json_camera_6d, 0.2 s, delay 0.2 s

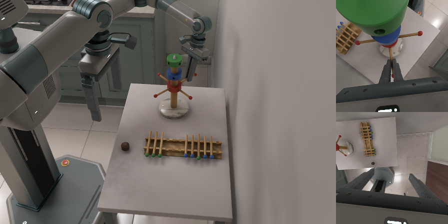R -169 -33 902, 0 72 69, -30 66 -69, 128. L 95 -161 1516, -18 81 56, -65 -53 55, 8. Base. Camera 1082, 0 -72 -69
{"right": {"position": [-0.169, -0.033, 0.902], "rotation": [0.955, 0.207, -0.214, -0.298, 0.659, -0.691], "gripper": 0.128}, "left": {"position": [0.095, -0.161, 1.516], "rotation": [-0.741, 0.258, -0.620, -0.646, -0.528, 0.552], "gripper": 0.008}, "base": [0.000, 0.000, 0.000]}

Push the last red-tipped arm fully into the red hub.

{"right": {"position": [-0.169, -0.033, 0.902], "rotation": [0.955, 0.206, -0.215, -0.298, 0.660, -0.690], "gripper": 0.128}, "left": {"position": [0.086, -0.153, 1.510], "rotation": [-0.743, 0.236, -0.626, -0.637, -0.536, 0.554], "gripper": 0.000}, "base": [0.000, 0.000, 0.000]}
